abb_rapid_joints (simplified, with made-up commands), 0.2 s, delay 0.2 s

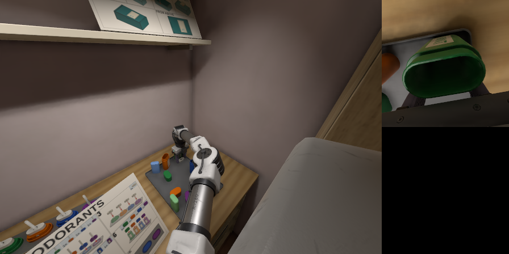R joints 65 94 -112 52 -73 75 -20, 752 -442 23, 0 0 -100, 7 -100 0, 56. Torso joints 685. Base. Head -42 31. Camera 236 -61 651, 64 -58 -51, -67 -74 0
MoveAbsJ [64.7,94.0,-112.3,51.8,-72.8,74.9,-20.0], v10, fine, tool0;
g_MoveTo 56.2;
Set_torso [685.1];
Set_base [0.0,0.0,0.0];
Set_head [-42.4,30.6];

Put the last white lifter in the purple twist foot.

MoveAbsJ [64.8,94.0,-112.3,51.9,-72.8,74.9,-20.0], v10, fine, tool0;
g_MoveTo 45.2;
Set_base [0.1,0.0,0.0];
